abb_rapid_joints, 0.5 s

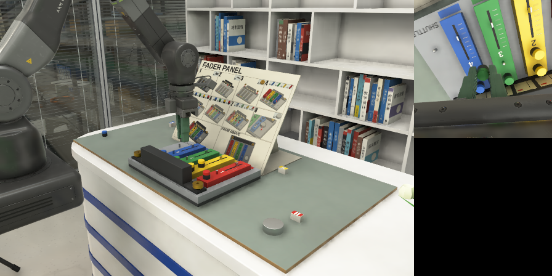R joints 4 42 100 1 38 11, 486 -94 111, 0 1 -100, -26 -96 -1, 18. Torso joints 449. Base. Camera -120 -880 465, 62 70 -34, 75 -67 -1
MoveAbsJ [4.0,41.6,100.3,0.7,38.0,10.7], vmax, fine, tool0;
g_MoveTo 18.0;
Set_torso [448.9];
Set_base [0.0,0.0,0.0];

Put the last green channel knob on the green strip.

MoveAbsJ [8.9,43.9,101.8,0.0,34.2,6.3], vmax, fine, tool0;
g_MoveTo 0.4;
